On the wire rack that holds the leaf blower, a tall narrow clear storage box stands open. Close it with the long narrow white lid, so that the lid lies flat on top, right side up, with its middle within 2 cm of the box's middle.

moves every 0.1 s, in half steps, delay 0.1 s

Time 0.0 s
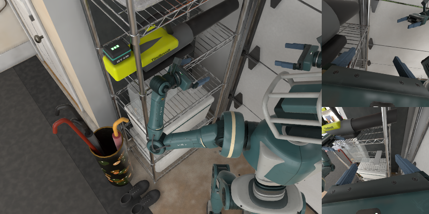C555 R619712462421533552555499583110e722684389 L533718448576528559560508420110e488773389

hold
L504496491498496504500
L511490479495490507500
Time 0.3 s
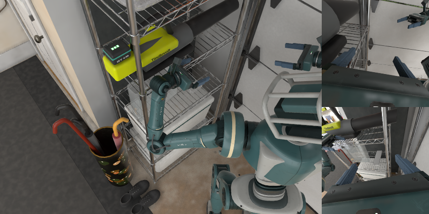C555 R619712462421533552555499583110e722684389 L534718448575529560560508421110e487772389

L522482462491486511500
L534474449487484516500
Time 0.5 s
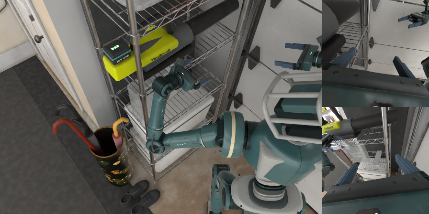C555 R619712462421533552555499583110e722684389 L535717445572532562563508423110e487771389

L554470448485488522500
L579470459484498524500
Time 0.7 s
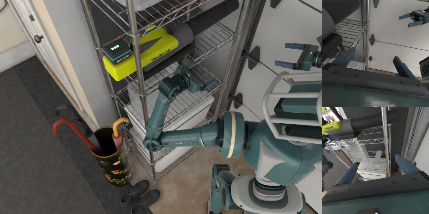C555 R619712462421533552555499583110e722684389 L539714440566540564567508426110e484765389

L593482478488510519500
L593498495494522510500
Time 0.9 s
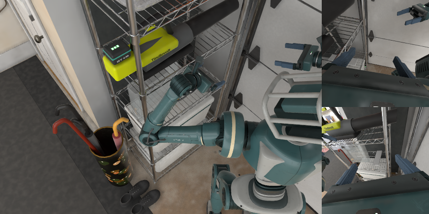C555 R619712462421533552555499583110e722683389 L548711436562549561566510425110e480753390

L585514509497532501500
L578526515500538496500
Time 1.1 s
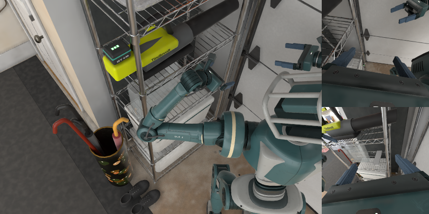C555 R619712462421533552555499583110e722683389 L557712436565552555559510420110e479744390

L571532516504538491500
L565536516506536485500
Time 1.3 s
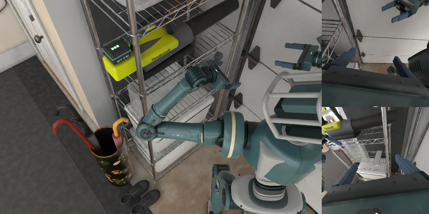C555 R619712462421533552555499583110e722683389 L565715437573551545547509412110e478741391

L559542515506534481500
L556550516505532478500
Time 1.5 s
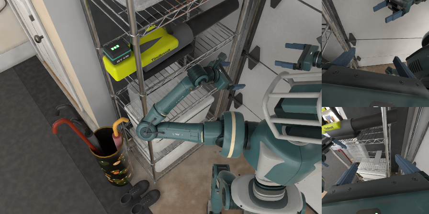C555 R619712462421533552555499583110e722683389 L572719439581546536537509407110e479742391

L553558519504528474500e504530491
L548566520502524473500e504528491
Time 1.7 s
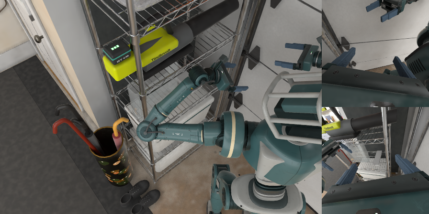C555 R619712462421533552555499583110e722683389 L578724440588539527527507404110e479745391

L542578524501516470500e502532484
L537590530500506470500e504538484
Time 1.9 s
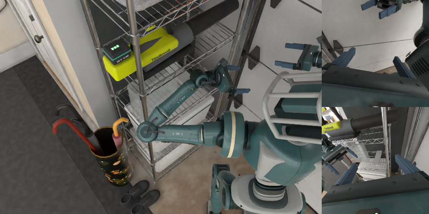C555 R619712462421533552555499583110e722683389 L584733443594528519519505402110e479749389

L525598540497494471500e507540483
L512598550495480476500
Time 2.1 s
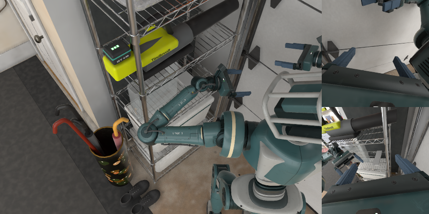C555 R619712462421533552555499583110e722683389 L587741445596520519519502402110e479750388

L501592556492470482500
L494582556491468485500
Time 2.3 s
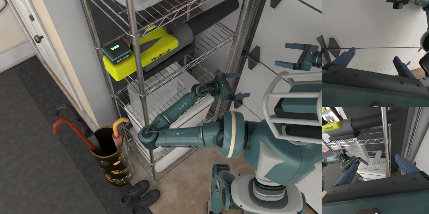C555 R619712462421533552555499583110e722683389 L587750451596512526527498404110e480755386

L489572558491466490500
L484564560490464492500
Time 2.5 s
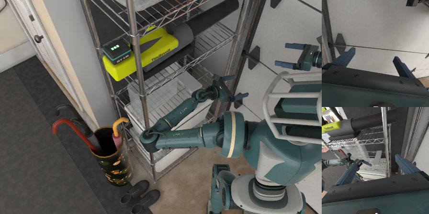C555 R619712462421533552555499583110e722683389 L587759457593508537537493408110e481759385

L480558559492464493500
L478552558494462493500
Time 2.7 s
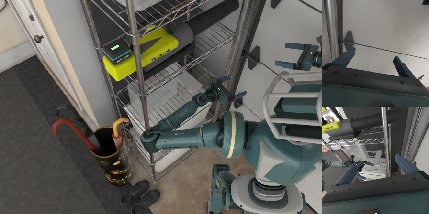C555 R619712462421533552555499583110e722683389 L585765463587507548549489413110e482760385

L476544553494462493500
L474538548496464494500
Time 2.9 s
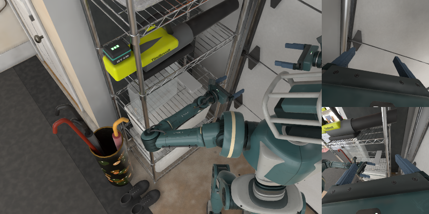C555 R619712462421533552555499583110e722683389 L582771470578506562562485423110e482759388

L472534542497464497500
L470534537498462499500
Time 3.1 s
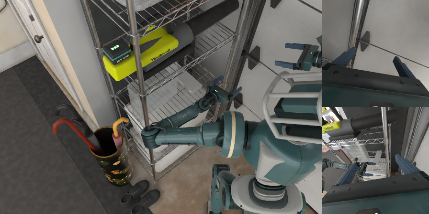C555 R619712462421533552555499583110e722683389 L580774474572505569569483430110e482759390

L468534530497462501500
L467532523496462505500
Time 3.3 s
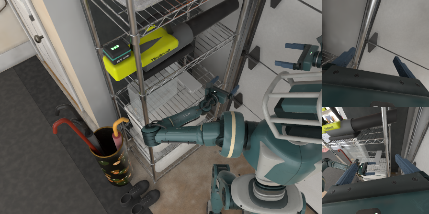C555 R619712462421533552555499583110e722683389 L577777478562506578578483440110e482759392

L465528518494462508500
L465528516493464508500
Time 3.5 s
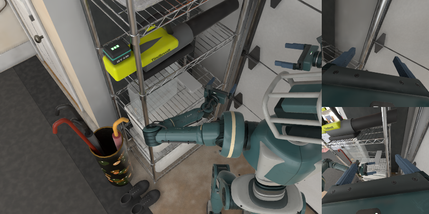C555 R619712462421533552555499583110e722683389 L573781480550509586586484451110e483761393

L465526512493464508500
L466524510492464510500
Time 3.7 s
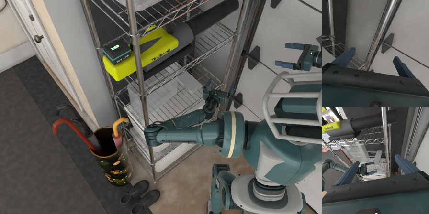C555 R619712462421533552555499583110e722683389 L570784481539512591592485463110e484763394

L467522508490464509500
L467522508491464507500
